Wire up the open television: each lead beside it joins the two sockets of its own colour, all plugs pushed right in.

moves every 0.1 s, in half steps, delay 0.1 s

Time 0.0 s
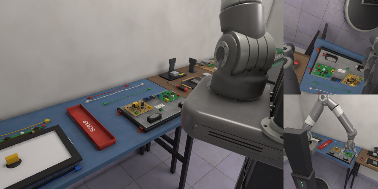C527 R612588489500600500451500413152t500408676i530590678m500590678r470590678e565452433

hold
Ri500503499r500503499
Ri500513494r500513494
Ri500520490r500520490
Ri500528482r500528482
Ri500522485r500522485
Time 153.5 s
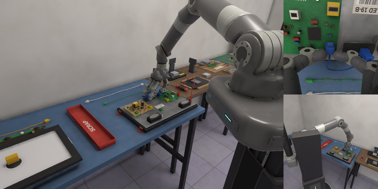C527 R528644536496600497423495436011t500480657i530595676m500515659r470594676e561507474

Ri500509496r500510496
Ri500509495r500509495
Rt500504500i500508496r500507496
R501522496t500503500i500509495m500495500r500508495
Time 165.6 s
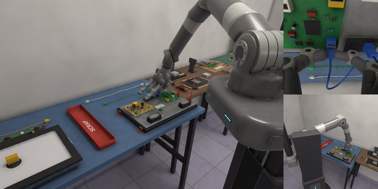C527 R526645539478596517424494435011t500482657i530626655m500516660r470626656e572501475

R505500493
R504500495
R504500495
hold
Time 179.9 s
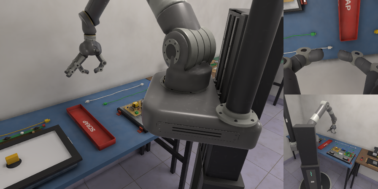C527 R431598502496600497414495449027t500474658i530625656m500524660r470622659e492469450

R471550538
R457576559500498500500
R451590569
R452604565
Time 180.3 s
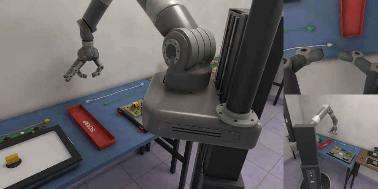C527 R424610511496600497415495448027t500474658i530625656m500524660r470622659e486480456

R457612557502498501500
R468620541
R480622525
R491600514
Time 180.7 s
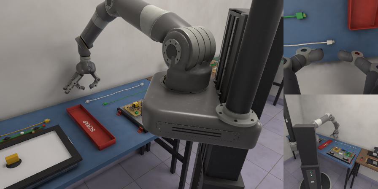C527 R416636522497600496415495447027t500474658i530625656m500524660r470622659e477509465

R496570505
R497536501
hold
hold
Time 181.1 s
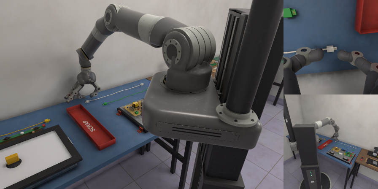C527 R415649523496600497415495447027t500474658i530625656m500524660r470622659e475524467

hold
R495516507
R489532513
R489538511
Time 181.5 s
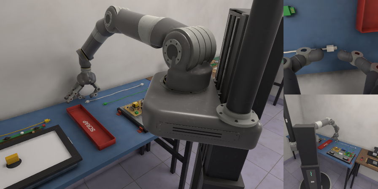C527 R415651524496600497415495447027t500474658i530625656m500524660r470622659e475525467

R493530506
R497518501
hold
hold
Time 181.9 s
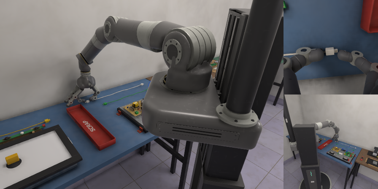C527 R413657525496600497415495447027t500474658i530625656m500524660r470622659e473535467

hold
Rt500505500m500495500
hold
Rm500495500
Rt500503500m500495500
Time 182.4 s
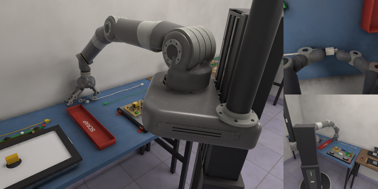C527 R413657525496600497415495447019t500477658i530625656m500520660r470622659e473535467

Rt500503500m500495500
Rt500503500m500495500
Rt500504500m500495500
Rt500504500m500498500
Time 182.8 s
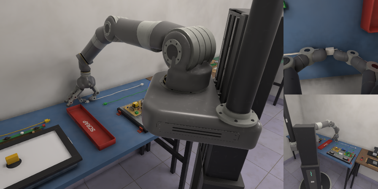C527 R413656526496600497415495447012t500480658i530625656m500515660r470622659e473535467

Rt500501499i500498501m500496498r500502498
Rt500504497i500493506m500492496r500499501
Rt500505496i500493506m500489494r500494505
Rt500506497i500492506r500491507
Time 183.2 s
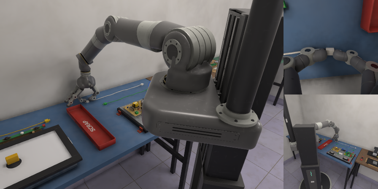C527 R413656526496600497415495447010t500481658i530621659m500514661r470621660e473535467

Ri500492506r500491507
Ri500492506m500490495r500492506
Ri500492505r500492505
Ri500492505r500495503
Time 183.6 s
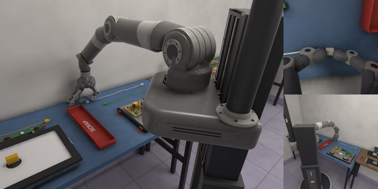C527 R413656525496600497415495447010t500481658i530612667m500514661r470611668e473535467

Ri500492505r500497502
R503486499i500492505r500495503
R505464498i500492505
R508432496499504502500i500492504r500497502
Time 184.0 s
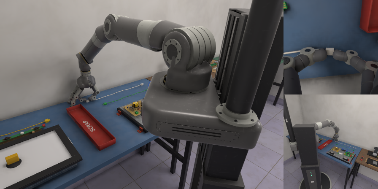C527 R413654525496600497415495447010t500481658i530603672m500514661r470605672e474533467

R510404491500514500500r500498501
R509382488498522499500
R509374488499528497500i500497501m500490495r500499500
R511374489499532497500r500499500
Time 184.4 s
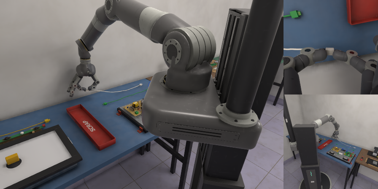C527 R415632524495600498410494458010t500481658i530596676m500514660r470602674e476513466

R507374488497534497500r500498501
R509374486497534497500r500496502
R509374486497534497500
R512374485497534497500
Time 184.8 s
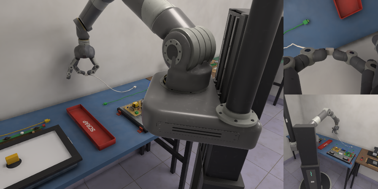C527 R418605521496600499402495482010t500481659i530594676m500514660r470599675e479491459

R513374483497532497500
R513374481499532497500r500498501
R515374482499534497500
R516374480497534497500
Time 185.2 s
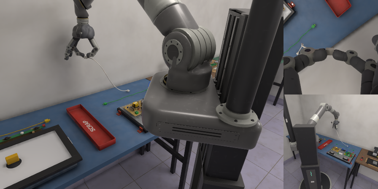C527 R421577517496600499400496507010t500480659i530594676m500514660r470598676e483475449

R517376478497534497500
R517378472499534497500
R520382458499536497500
R526396437497538497500
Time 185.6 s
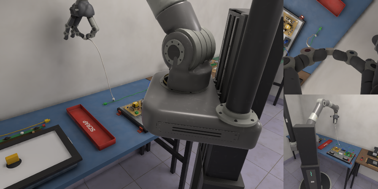C527 R424550512497600500406497533010t500480659i530594676m500514660r470597676e488463439

R528416414497540497500
R530438396499538497500
R531460383499536497500
R532476380499536497500
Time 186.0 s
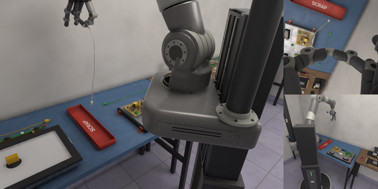C527 R431534492497600500419498559010t500480659i530594676m500514660r470597676e497450423

R530482379499534497500
R530484379497532497500
R530484381497530497500
R526488396499526497500
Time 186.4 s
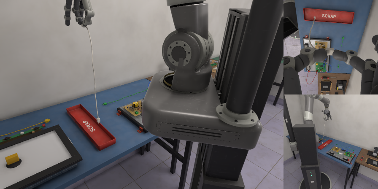C527 R437530466498600501436499577010t500480659i530594676m500514660r470597676e511440406

R519490422499520497500
R511494453497514497500
R504498482
hold
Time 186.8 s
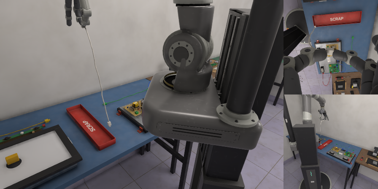C527 R441528451499600501448499585010t500480659i530594676m500514660r470597676e521437397

hold
R498500499
hold
hold
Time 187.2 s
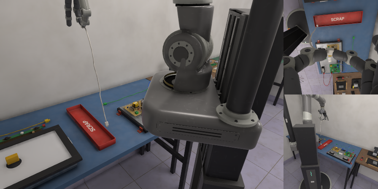C527 R441528451500600500448500585010t500480659i530594676m500514660r470597676e521437397

hold
hold
hold
hold
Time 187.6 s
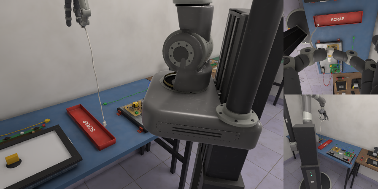C527 R441528451500600500447500585010t500480659i530594676m500514660r470597676e521437397

hold
hold
hold
hold
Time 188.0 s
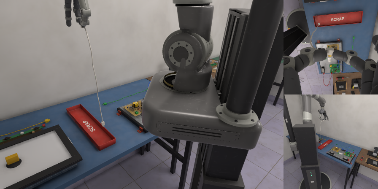C527 R441528451500600500447500585010t500480659i530594676m500514660r470597676e521437397

hold
hold
hold
B499500500
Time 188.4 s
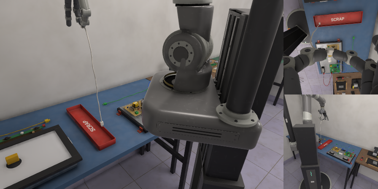C527 R441528451500600500447500585010t500480659i530594676m500514660r470597676e521437397

B492500503
B480500507
B467500514
R509496499501500503500 B456499520
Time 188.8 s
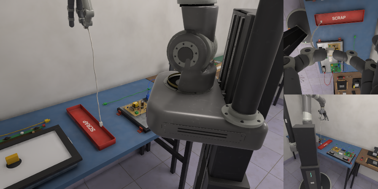C527 R446528450500600500447501585010t500480659i530594676m500514660r470597676e525438397

B447498524
R501500498 B441498524
B439498523
B439498522
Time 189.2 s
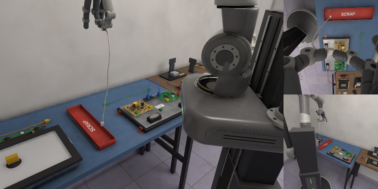C527 R466528439499600500442500581010t500480659i530594676m500514660r470597676e547437391

B443498520
R500500500 B449498517
B458499514
B469499509
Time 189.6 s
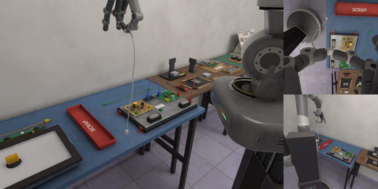C527 R487528430499600500437499578010t500480659i530594676m500514660r470597676e571437387

B483499505
hold
hold
hold
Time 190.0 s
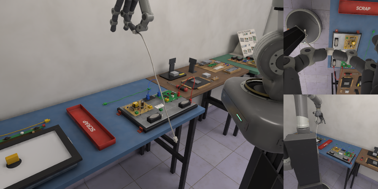C527 R493528428499600500436499577010t500480659i530594676m500514660r470597676e580437386

hold
hold
hold
hold
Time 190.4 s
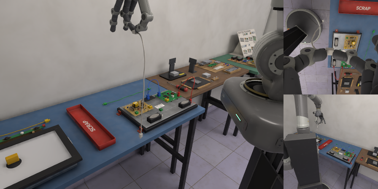C527 R493528428499600500436499577010t500480659i530594676m500514660r470597676e580437386

hold
hold
hold
hold
